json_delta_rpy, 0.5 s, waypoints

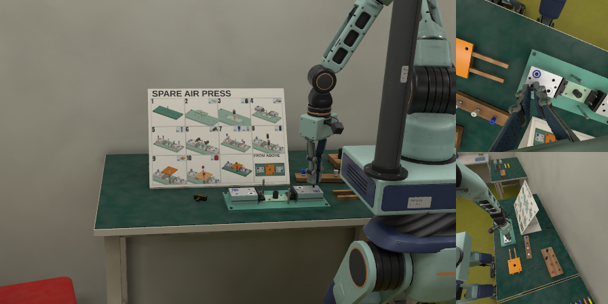R 326 151 70, 2 -1 -100, -59 81 -2, 8. Base. Camera -1107 630 649, 93 -15 -33, -15 -99 3

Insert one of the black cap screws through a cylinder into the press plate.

{"arm": {"position": {"x": 0.1, "y": 0.1, "z": -11.9}, "grip": 0.00}, "base": {"forward": 0.0, "left": 0.2, "turn_left": 0.0}}
